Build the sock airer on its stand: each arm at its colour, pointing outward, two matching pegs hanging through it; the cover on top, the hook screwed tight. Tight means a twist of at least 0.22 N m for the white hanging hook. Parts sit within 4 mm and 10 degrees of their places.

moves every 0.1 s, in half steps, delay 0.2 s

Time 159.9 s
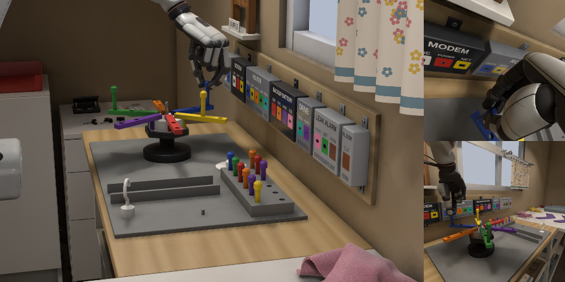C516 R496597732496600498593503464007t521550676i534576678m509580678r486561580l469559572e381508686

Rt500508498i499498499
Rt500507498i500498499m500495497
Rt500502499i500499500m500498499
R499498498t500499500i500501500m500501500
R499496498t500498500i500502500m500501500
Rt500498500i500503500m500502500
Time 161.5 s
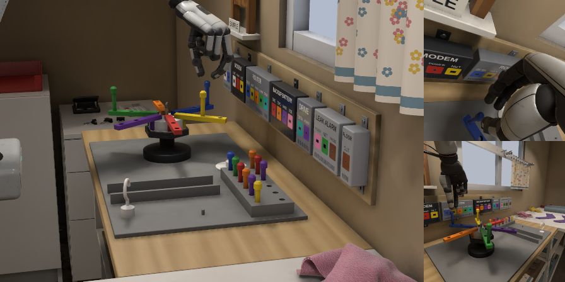C516 R498588728496600498593503464023t521544677i534589678m509589678r486557591l469556581e380507684

R534492391l501500502
R535496389501500498500l500500502
R534498391
R534502393499500496500
R534506393
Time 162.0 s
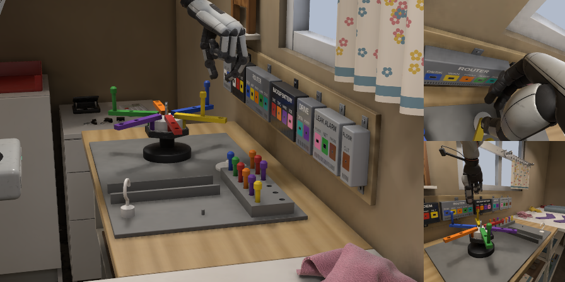C516 R507586701496600500594504465023t521544677i534589678m509589678r486557594l469556584e379506676

R534508393
R535512391
R534512393501500496500
R533516395
R534518393499502496500
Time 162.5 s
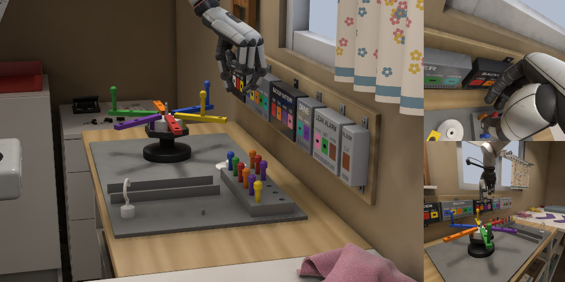C516 R517588673497600500594503465023t521544677i534589678m509589678r486557594l469556584e384507669

R533524395
R532530401
R528536416
R520544435
R510556463
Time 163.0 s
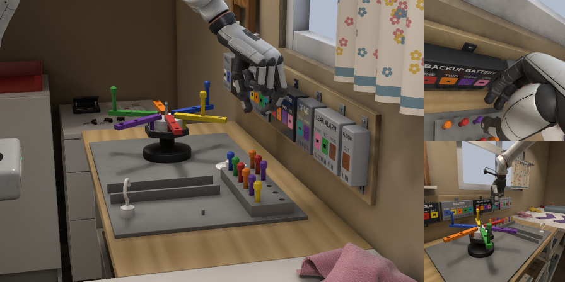C516 R527595645499600501594502465023t521544677i534589678m509589678r486557594l469556584e392511661

R503566490
R499572504499500498500
R497568503
R498540501501500498500
hold
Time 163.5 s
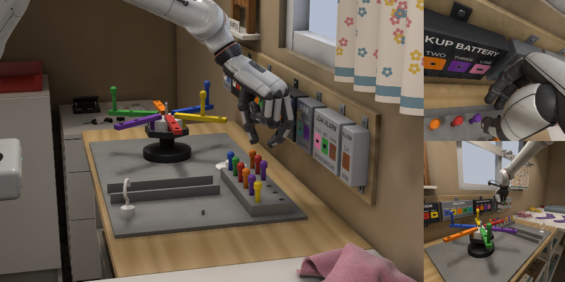C516 R529612638499600500594501465023t521544677i534589678m509589678r486557594l469556584e399516658

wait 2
R498498501
hold
R498498501
R497498503
hold
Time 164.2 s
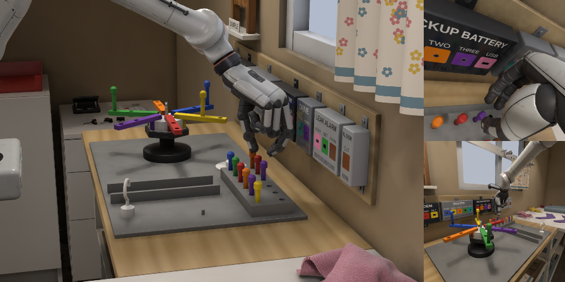C516 R529616638500600501594500465023t521544677i534589678m509589678r486557594l469556584e400516657

hold
hold
R498514501
R496530501
R496538501
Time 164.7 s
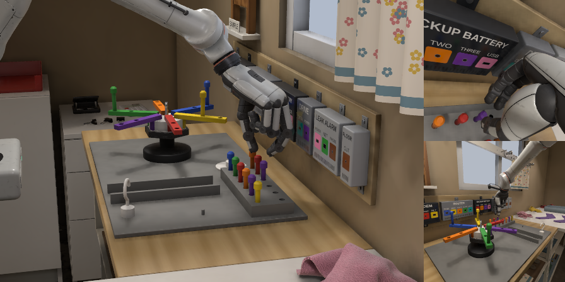C516 R529616638500600501594500465023t521544677i534589678m509589678r486557594l469556584e400516658

R498532499499500498500
R498524501
R498514501
R498506499
R498502499
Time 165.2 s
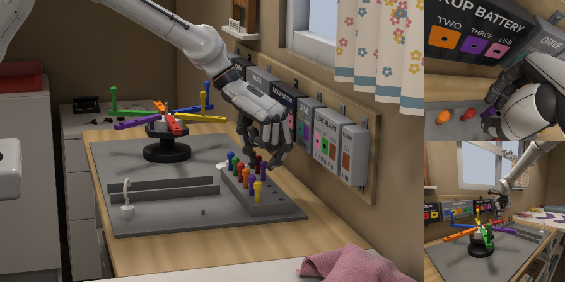C516 R529624639501600500594500465023t521544677i534589678m509589678r486557594l469556584e402518657

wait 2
Rt500505500i500496500m500495500
hold
Rt500505500i500496500m500495500
Rt500505500i500496500m500495500
Rt500505500i500496500m500495500
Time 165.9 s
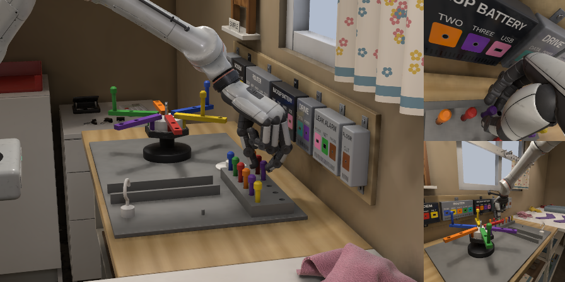C516 R529625639501600500594500465015t521548677i534585678m509585678r486557594l469556584e402518657

Rt500500499i500496500m500499500
Rt500499499i500496500m500501499
Ri500496500
Ri500495500
Rt500503500i500500499m500498500
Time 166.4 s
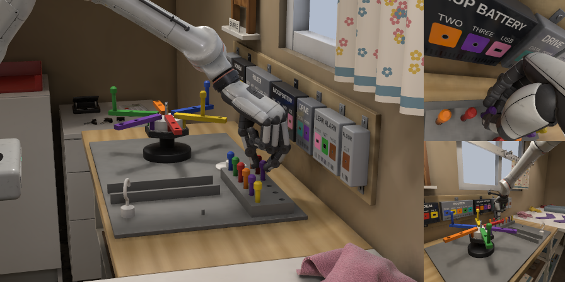C516 R529625639501600500594499465011t521550676i534581678m509583678r486557594l469556584e402518657

Rt501506499i499500499m500497499r500500496l501500498
Rt501505499l501501496
Rt501505499i499499500r500500496
Ri500498499m500497499r500500496l501501496
Rt500505498i500497499r500500496l500501497
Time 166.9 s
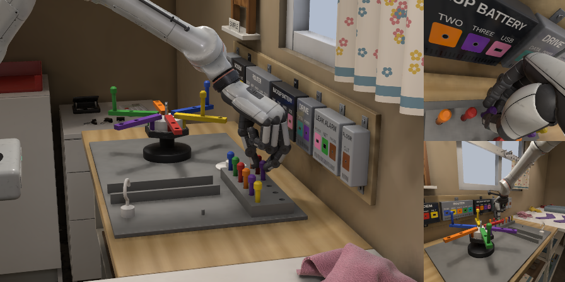C516 R529625639501600500594500465009t522551676i533580678m509582678r486557590l470557581e402518657

Rt500506498i500496499m500496499r500501496l500501497
R498496499r500501496l500501497
R498494499r500501496l500501497
R498480501t500507498r499501496l500501497
R498456501r499501497l500501497
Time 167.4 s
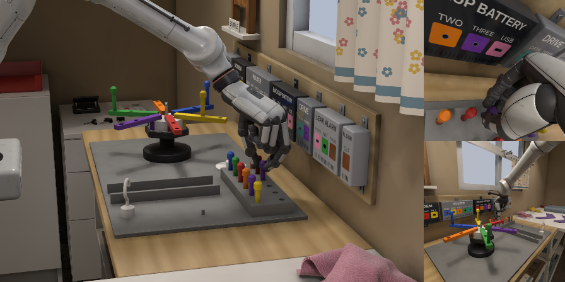C516 R529625639501600500594500465008t522551676i534579678m509582678r486558585l469558577e402518657

R495438503r499501497
R488434507500502500500m500496498r500502498
R470438519499504502500
R447436533499504502500t500508498i499497499m499495498r500502499
R430440543500506500500t500509498
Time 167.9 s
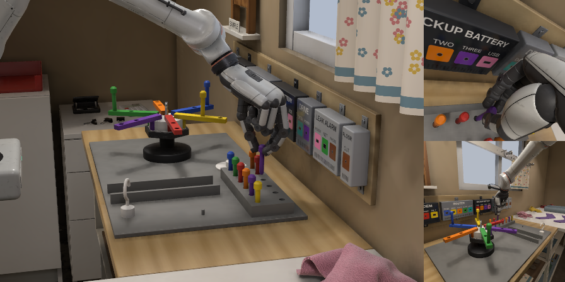C516 R527612640501600500593499464008t522551676i534578678m509582678r486560580l469559573e395513659

R422444549500508500500
R419452552499508502500m500495498
R417456554501508502500i499496499
R415460553501508502500
R412462554501508504500
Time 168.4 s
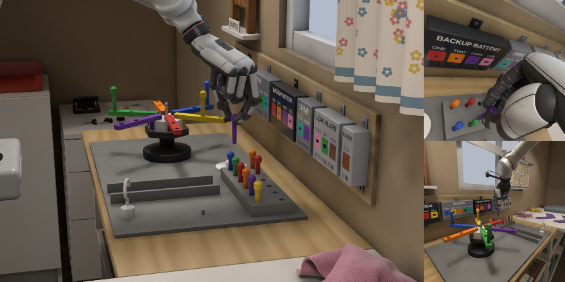C516 R508598652502600500591498458007t522552676i534578678m509582678r486561580l469559573e373503664

R412464554501508504500
R412468556501506504500
R412472554501506504500
R412472556501508504500
R410474556501508502500
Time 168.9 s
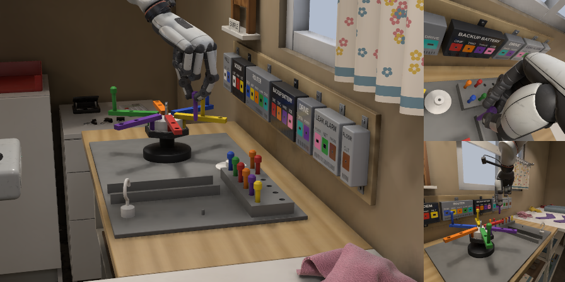C516 R487589665502600500588498452007t522552676i534578678m509582678r486561580l469559573e355500665

R412480556501508504500
R412486556501508504500
R414492555501508504500
R424502547501506504500
R450516532501504504500t499508498i499497499
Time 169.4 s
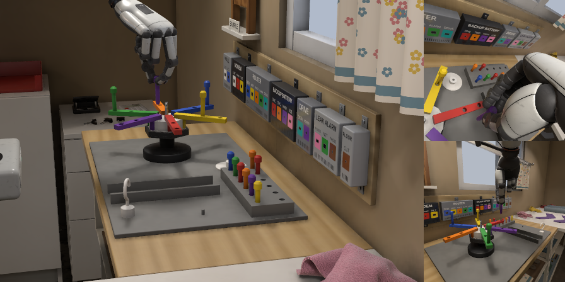C516 R461583682502600500583498444007t522552676i534578678m509582678r486561580l469559573e333501658

R470520519
R487514509
R497504503501500502500
hold
hold
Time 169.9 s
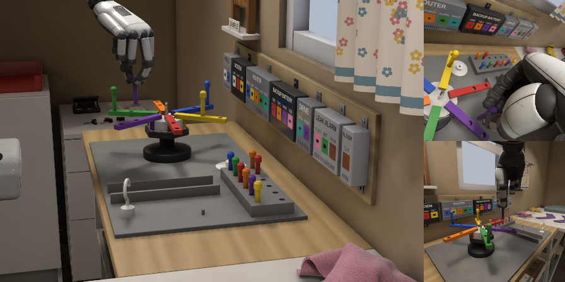C516 R451585688501600500581499442007t521552677i533578678m509582678r486561580l469559573e331501655

R499500498
hold
R499510498
R499530496
R499542496
R501538498
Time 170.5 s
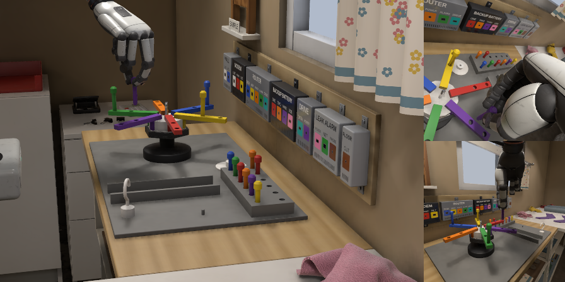C516 R451586688500600500581500442007t521552677i533578678m509582678r486561580l469559573e331501656

R501526498
R501518498
R500512500
R498510499
R498508499
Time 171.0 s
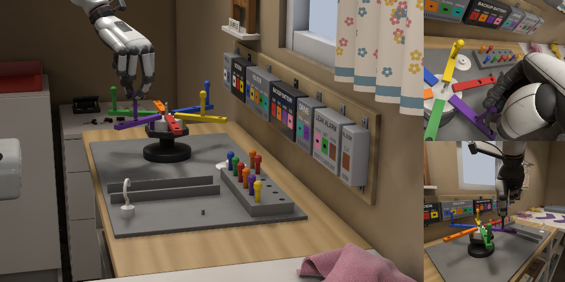C516 R451595688500600500581500442007t521552677i533578678m509582678r486561580l469559573e333501657

R500508500
R500506500
R501506498
hold
hold
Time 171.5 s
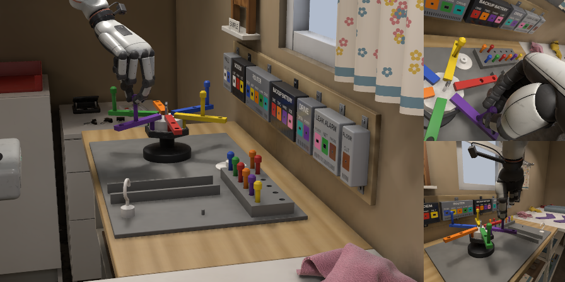C516 R451597688501600500581500442007t521552677i533578678m509582678r486561580l469559573e334501657

hold
Rt499504499i500499500m500497499
R498500499t500501500i500499500m500499500
Rt500499500i500501500m500501500
R499500498t500498500i500502500m500502500
R499500498t500498500i500503500m500503500
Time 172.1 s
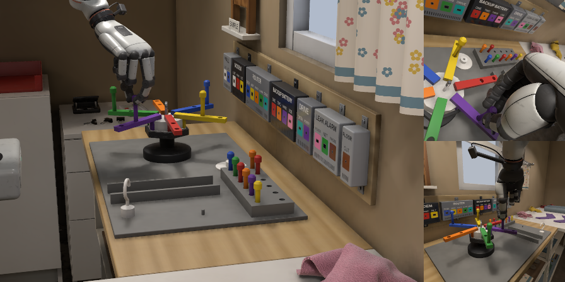C516 R451597688501600500581500442008t521551677i534578678m509582678r486561580l469559573e334501657

R501498498t500497500i500503500m500503500
R500490500t500494500i500508500m500506500r500500504l501498503
R500482500t500496500m500504500r500498505l500498504
R501470498r500497510l501497508
R505462495l500499505
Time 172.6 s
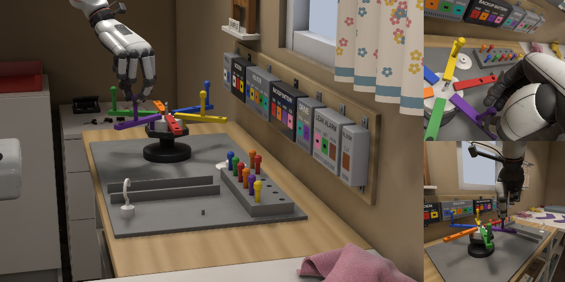C516 R451596688500600500581500442019t521546677i533585678m509588678r486560582l469558574e333501657

R520464487r500500505
R539474478500496500500r500500503l500500502
R565488466500494500500r500500503l501500502
R583498457500492500500l501500502
R590506452500490500500r500499502l501500502
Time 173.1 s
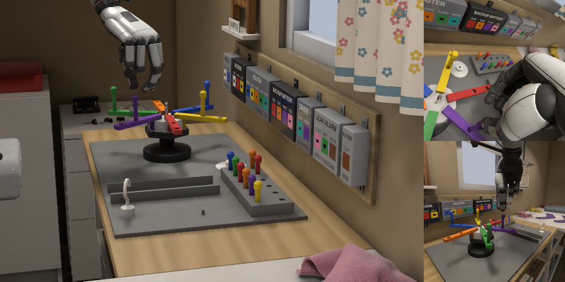C516 R457588685500600500582500443023t521544677i534588678m509589678r486558591l469556581e333501658

R593512451501490498500
R595518450499492496500l500499502
R593522449499492496500
R588524452499492498500
R588526452499492498500
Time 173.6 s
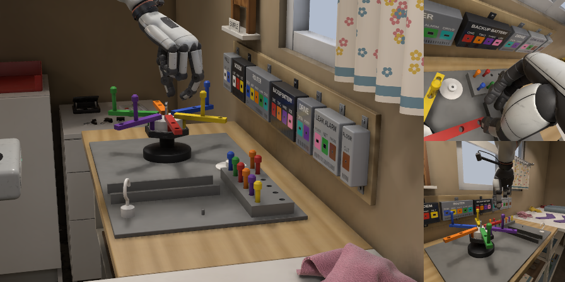C516 R482591672499600500587501451023t521544677i534588678m509589678r486557594l469556584e351499665

R590530452499492496500l501500500
R590534452499492496500
R588538454499492496500
R586542453501492496500
R581548456501492496500
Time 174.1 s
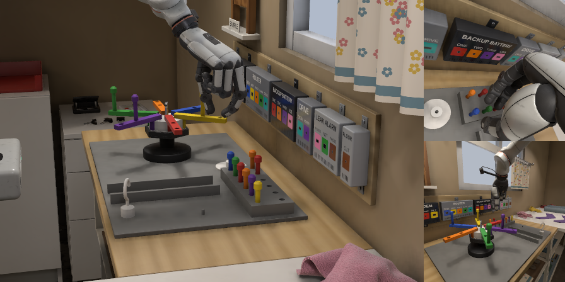C516 R506599659498600500591502458023t521544677i534588678m509589678r486557594l470555584e374503666

R576554459499492496500
R554554471
R532548482499498496500
R515530492
hold
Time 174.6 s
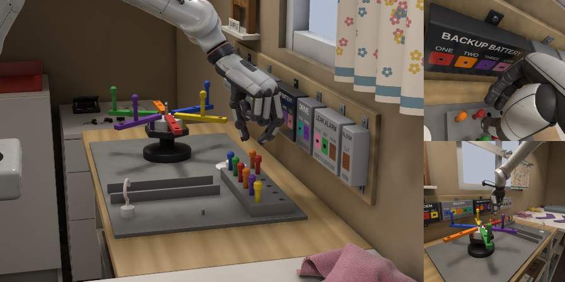C516 R525613649498600501593502464023t521544677i534588678m509589678r486557594l470555584e395513662

hold
hold
R495514503
R494528507501498498500
R495536505
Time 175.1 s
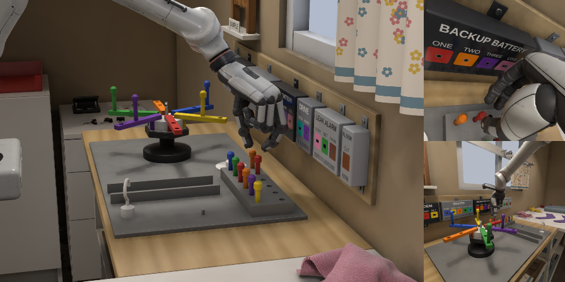C516 R527617649500600500593500464023t521544677i534588678m509589678r486557594l470555584e398514661

R496530501
R498524499
R498514499
R498506499
hold
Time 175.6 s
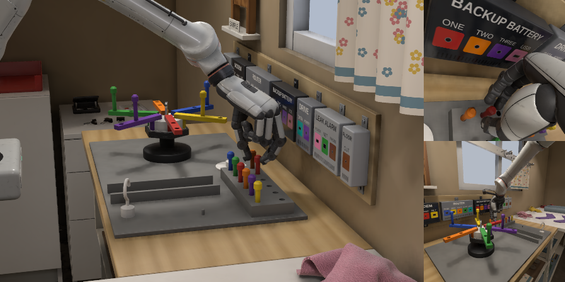C516 R526624649500600500594500465023t521544677i534588678m509589678r486557594l470555584e400516661

hold
Rt500504500i500497500m500497500
Rt500506500i500495500m500495500
Rt500506500i500495500m500495500
Rt500506500i500494500m500495500
Rt500505500i500494500m500495500
Rt500501500i500494500m500499500
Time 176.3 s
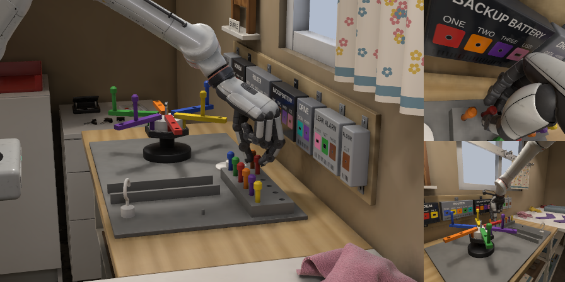C516 R526625649500600500594500465013t521549677i534584678m509585678r486557594l470555584e400516661

Rt500500499
Rt500506498i499498499m500497498
Rt501511497i499498499m500495498r500501496l500501497
Rr500500496l501500496
Ri499497499r500500496l501501496
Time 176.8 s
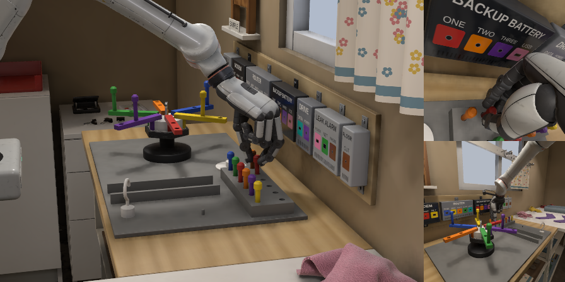C516 R526625649500600500594500465009t521550677i534578679m509583678r486557594l470555584e400516661

Rt501508498r500500496l501501496
Ri499496498r500500496
Rr500501496l500501497
Rr500501496l500501497
R498496499
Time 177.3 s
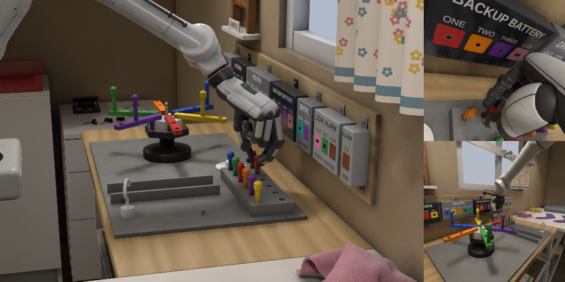C516 R526625649500600500594500465007t521552677i533580678m509583678r486557587l470557578e400516661

R498490499r499501496l500501497
R498468499
R498444501
R490430506500496500500r500502498l500501499
R478430511500490500500
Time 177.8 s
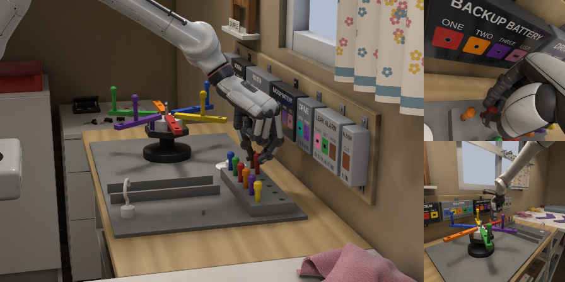C516 R526623649500600500594500465007t522552677i533580678m509583678r486558582l469559574e399515661

R456428517500482500500
R437424524500476500500t500510497m500494498r499502499l500500499
R425428529499472502500i499495499
R421436532501468502500t500511497
R416440533501464502500i499495498m499494497
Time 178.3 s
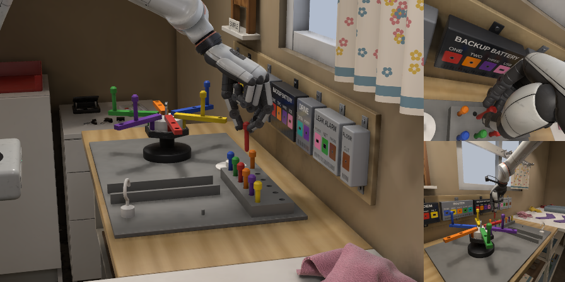C516 R518603653501600500597499476007t522552677i533580678m509583678r486560580l469560573e385507662

R414444534501464502500
R413450536501464502500
R411454535503464503500
R414466534503466503500
R423480530501468504500
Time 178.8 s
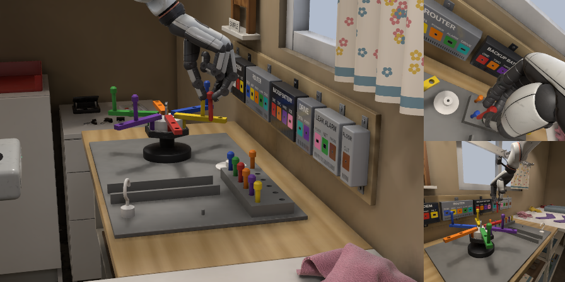C516 R496588662502600499600498508007t521553677i533579678m508582678r485561579l468560572e362500663

R444500522501476504500
R465516513503486503500
R484518506503494503500
R494508500
hold
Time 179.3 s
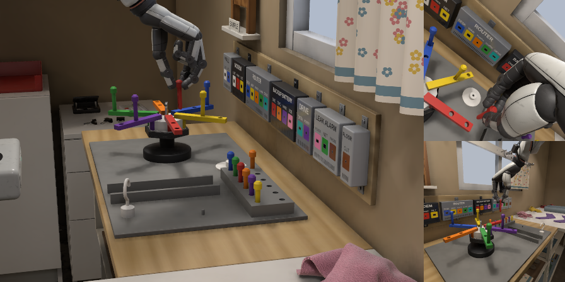C516 R478584669502600500595499532007t521553677i533579678m508582678r485561579l468560572e347499665

R498500499
hold
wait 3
R499500498
hold
hold
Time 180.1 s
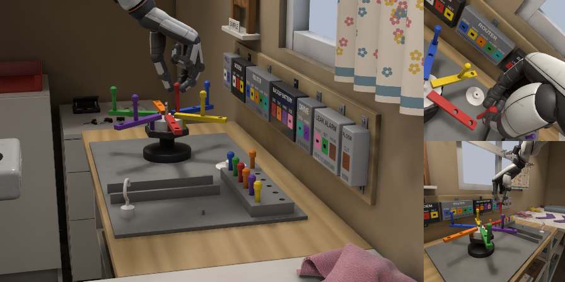C516 R478586669501600500594499533007t521553677i533579678m508582678r485561579l468560572e347499665

hold
R501518498499498502500
R501536498499498504500
R501540498499500504500
R498530499
R498522499
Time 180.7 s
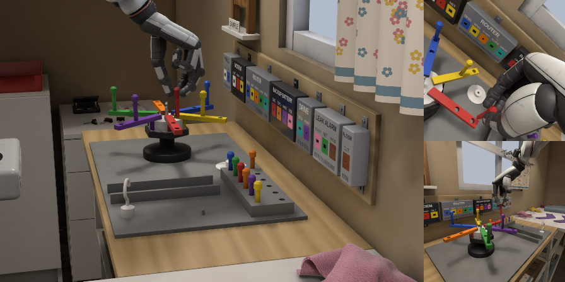C516 R478590669499600500594501534007t521553677i533579678m508582678r485561579l468560572e350499665

R498516499
R498512499
R498510499
R500508500
R500506500
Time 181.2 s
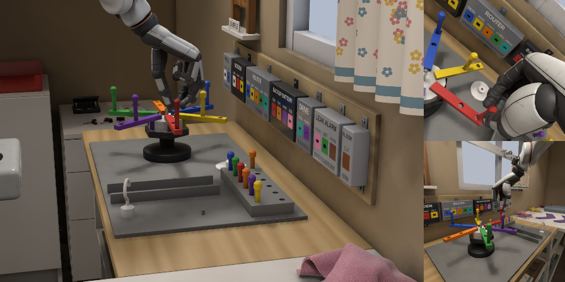C516 R478596669498600500594502533007t521553677i533579678m508582678r485561579l468560572e352499664

R498506499
hold
hold
hold
Rt500505499i500498500m500497499
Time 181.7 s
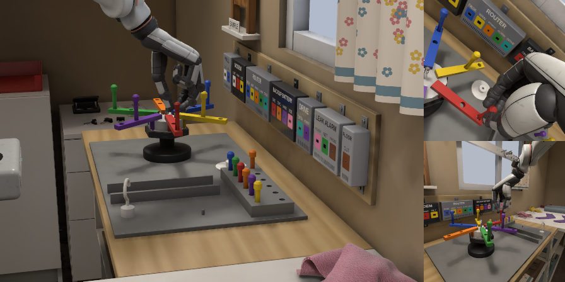C516 R478598669498600500594502533007t521553677i533579678m508582678r485561579l468560572e352499664

Rt499500500i500499500m500499500
R500498500t500499500i500501500m500501500
Rt500499500i500502500m500502500
R498498499t500498500i500503500m500503500
R498496499t500498500i500503500m500503500
R498490499t500493500i500507500m500507500r500497504l501497503
R500482500m500505500r500498504l500498504
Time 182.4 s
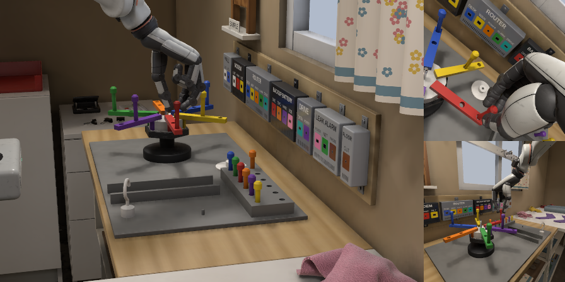C516 R478597669498600500594502533011t521550677i534581678m508585678r485561579l468560572e352499664

R502466499500502500500t500496499m500502500r500497509l501497508
R507456498500504500500r500500506l501500505
R522464496500510500500r500499504l501500503
R541480493500518500500r500500503l501500502
R564502487500526500500r500500503l501500502
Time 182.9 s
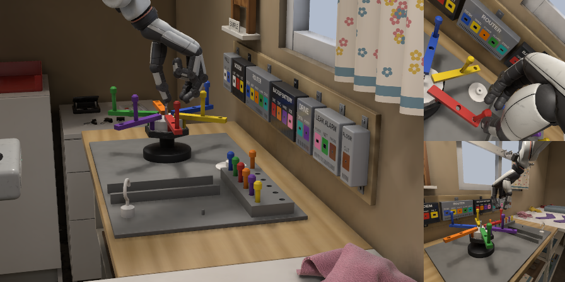C516 R478591669498600500595502532023t521544677i534588678m508590678r485558588l469556580e350499664

R580516483499534498500r500500503l501500502
R588530481499538498500m501500500r500500503l500500502
R588538483499538498500l500500502
R588546483499538496500r500499502
R588554483499538496500l501499501
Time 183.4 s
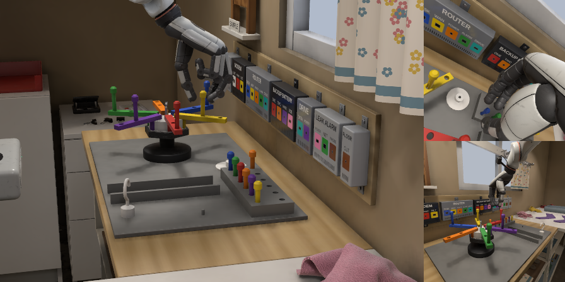C516 R496592665498600500600502506023t521544676i534588678m509589678r486558592l469556582e365501664

R586564482499538496500l501499501
R577568484497534495500
R557566489497526495500
R535556493499516496500
R514534496
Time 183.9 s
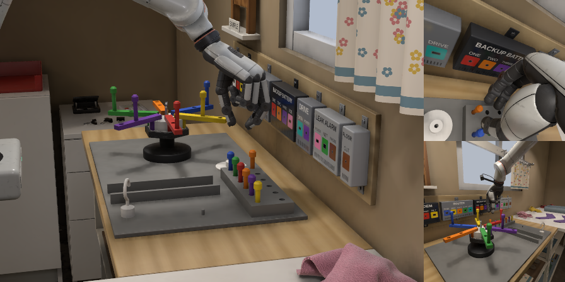C516 R521609660498600501595502470023t521544676i534588678m509589678r486557594l470555584e392511665

hold
R498498499
R498498499498500499500
hold
hold
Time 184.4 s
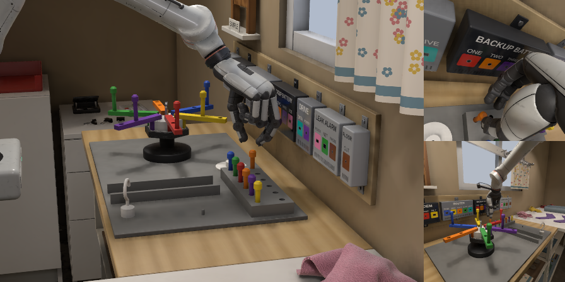C516 R524616660500600501594500465023t521544676i534588678m509589678r486557594l470555584e395513665

R496514501
R493530502501502498500
R495538503
R498532501
R498524499
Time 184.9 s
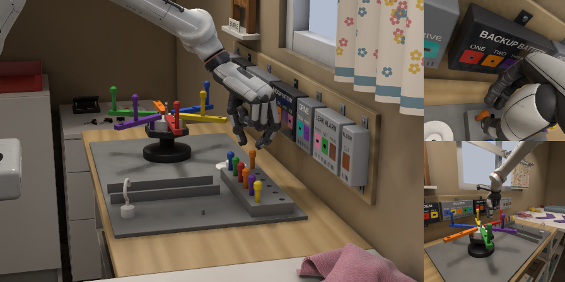C516 R524619660500600501593500464023t521544676i534588678m509589678r486557594l470555584e396513665

R498514499
hold
R498500499
hold
hold
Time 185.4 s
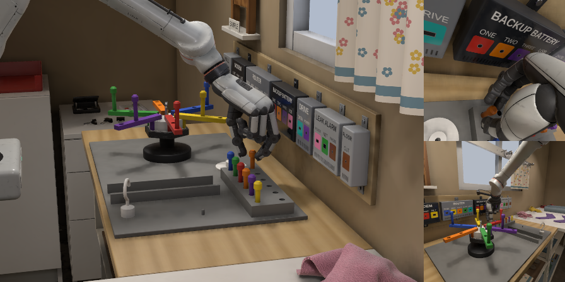C516 R524625660500600501593500464023t521544676i534588678m509589678r486557594l470555584e398515665

Rt500504500i500495500m500495500
hold
Rt500504500i500494500m500494500
Rt500504501i500494500m500494500
Rt500503500i500494500m500494500
Rt500504500i500494500m500499500
Rt500500499i500494499
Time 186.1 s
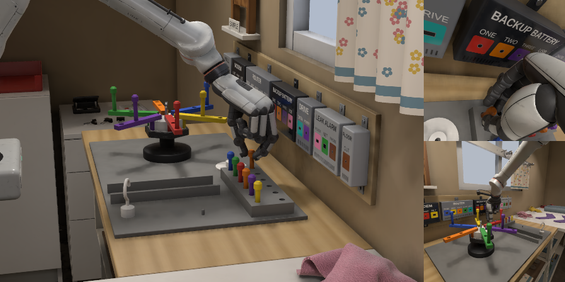C516 R524625660500600501593500464012t521549677i534582678m509583678r486557594l470555584e398515665

Rt500505499i499498499m499497498
Rt501509498i499498499m499494498r500501497l501501497
Rt501510498i499499499r500500496l501501496
Ri499497499r500500496
Rm500495498r500500496l501501496
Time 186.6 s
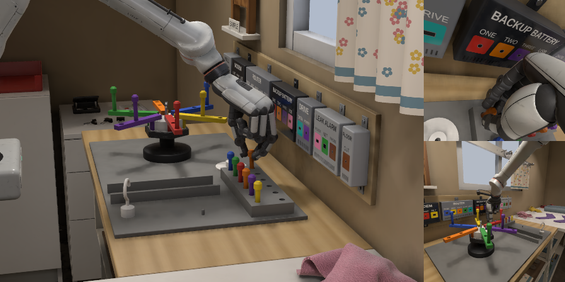C516 R524625660500600501593500464008t521550677i534577678m509581678r486557593l470556584e398515665

Rt500507498r500500496
Rr500501496l501501497
Rr500501496l500501497
R498496499
R498478499r500501496l500501497
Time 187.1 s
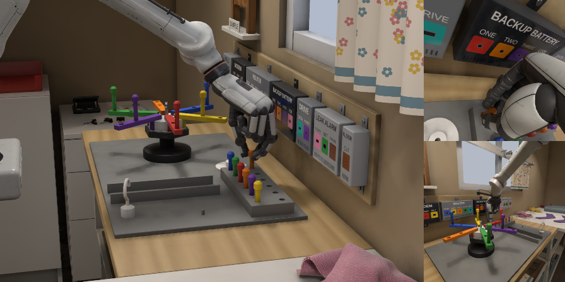C516 R524625660500600500593500464007t521550677i534578678m509581679r486557587l470557578e398515665

R498450499
R495420503500498500500t500508498r500501497l500501497
R492400508r499502498
R483392518500494500500
R471394531499490502500t500509497i499496498m500494497r499502498
